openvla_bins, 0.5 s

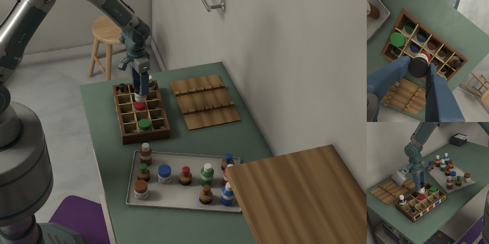R -168 -136 1918, -3 71 71, -52 -62 59, 41. Base. Camera 1432, 4 -70 -72

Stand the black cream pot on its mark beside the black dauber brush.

110 90 194 126 136 135 110 128 128 128
